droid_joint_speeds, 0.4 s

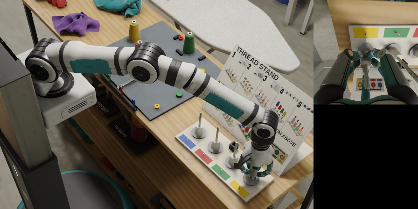R joints 56 69 46 0 64 -94, 472 -598 911, 0 0 -100, 79 62 0, 24, tips 0 -18 147, 18 -5 146, 12 17 148, -12 17 147, -20 -6 146. Torso joints 751. Base. Camera -344 -1133 2259, 41 54 -74, 80 -61 0

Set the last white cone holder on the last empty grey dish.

[0.00, 0.10, -0.06, 0.00, -0.04, 0.00, 0.94, 0.000, 0.000, 0.000, 0.000, 0.000, 0.000, 0.000, 0.000, 0.000, 0.000, 0.000, 0.000, 0.000, 0.000, 0.000, 0.000, 0.000, 0.000, 0.000]
